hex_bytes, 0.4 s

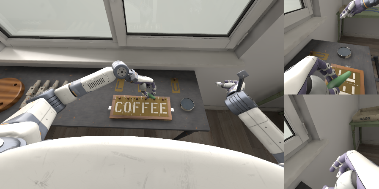R 431 483 352, -15 64 75, 98 0 19, 21, tips 15 22 124, 15 72 125, 6 43 74, -10 40 66, -22 39 60. L 46 545 312, 27 85 -45, -84 -2 -54, 15, tips 15 -31 125, 24 -60 126, 6 -61 125, -10 -43 56, -22 -42 51. Base. Head 4 60. Camera 1440, 0 87 50, 100 0 0

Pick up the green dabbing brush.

800800800800800800C8C8008008008008008008008008008008008008008008009E250B8D399AA1F5B2FED800800800800800800800800800800800800800800800800800800800800
